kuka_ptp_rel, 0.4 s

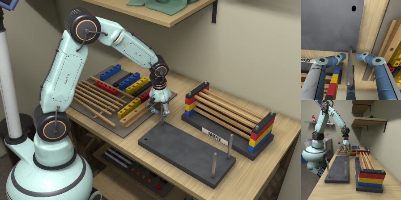R joints 23 14 114 11 38 -98, 399 -163 113, 9 2 -100, 39 92 5, 29, tips 0 -23 146, 19 11 146, -19 11 146. Torso joints 220. Base. Camera -426 -884 1033, 57 55 -61, 67 -74 -4

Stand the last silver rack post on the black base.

PTP_REL {A1 0.47, A2 -4.70, A3 -2.88, A4 -1.34, A5 7.53, A6 1.45}
GRIP(38.8)
SET_thumb({thumb_x 0.0, thumb_y -4.4, thumb_z 0.0})
SET_index({index_x 4.3, index_y 2.2, index_z -0.5})
SET_middle({middle_x -4.7, middle_y 1.9, middle_z 0.6})
